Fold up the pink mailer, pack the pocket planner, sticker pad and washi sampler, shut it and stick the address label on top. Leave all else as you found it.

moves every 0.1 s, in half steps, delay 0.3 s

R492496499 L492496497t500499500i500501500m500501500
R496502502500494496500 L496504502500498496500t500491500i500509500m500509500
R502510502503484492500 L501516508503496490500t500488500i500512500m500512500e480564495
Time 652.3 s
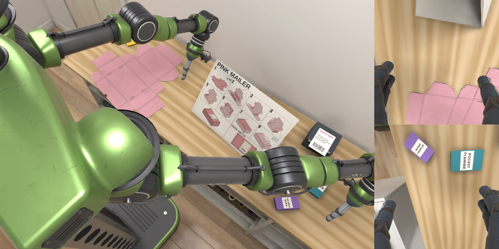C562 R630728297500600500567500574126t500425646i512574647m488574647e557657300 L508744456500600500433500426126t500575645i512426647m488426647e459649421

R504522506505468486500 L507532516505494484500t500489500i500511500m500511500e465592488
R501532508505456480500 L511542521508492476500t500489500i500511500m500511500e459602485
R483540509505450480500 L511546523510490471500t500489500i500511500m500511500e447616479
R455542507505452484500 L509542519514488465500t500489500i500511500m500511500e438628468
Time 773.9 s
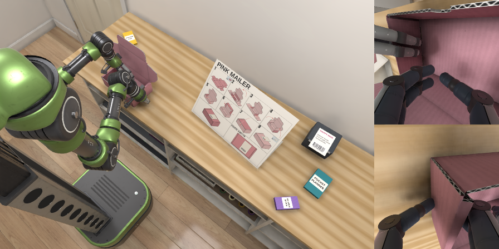C562 R442774435498590544420472553004t500490642i512511646m488511646e423717333 L430761455557575466448565556005t500512646i512490647m488491647e347716403

L586484447483504481500t500497499i500503499m500504499
L573496449489502487500t500493497i500506497m500506497
L551512459t500492496i500507497m500507497
L530528474t500492496i500507497m500507497
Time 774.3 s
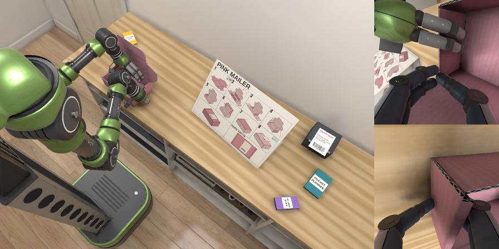C562 R442774435498590544420472553005t500489642i512511646m488511645e423717333 L445753446566560454461579547000t500507646i512495647m488495647e352715406

L513536487t500499499i500502499m500502499
L504534494t500499500
hold
L500514498
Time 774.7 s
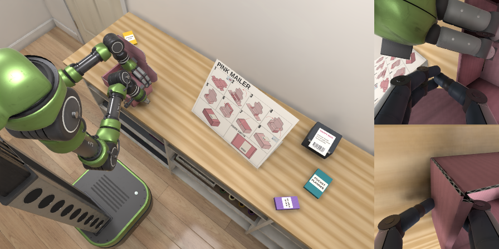C562 R442775435498590544420472553005t500489642i512511646m488511645e423717333 L452757441568556453463582545000t500506644i512497646m488497646e353715406

hold
Li500503499m500503499
hold
hold
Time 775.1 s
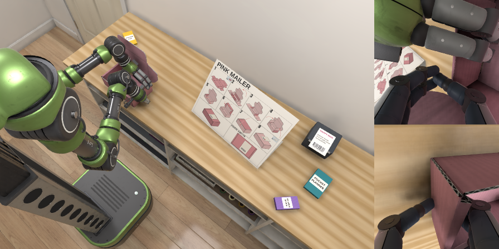C562 R442775435498590544420472553005t500489642i512511646m488511645e423717333 L452758441568556453464581545000t500502644i512495647m488495647e353715406

Lm500503499
L498516498
Rt500503500 L496522500
L494530502t500503501i500503499
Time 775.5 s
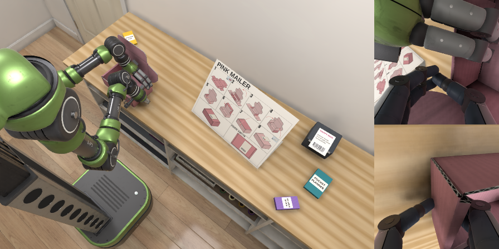C562 R442775435498590544420472553005t500489642i512511646m488511645e423717334 L452758441568557453463581545000t500502643i512495647m488495647e353715406

L494536502502500502500i500503499
L494538502502500504500
L494540502504500506500t500509504
L494542500503500508500m500505498
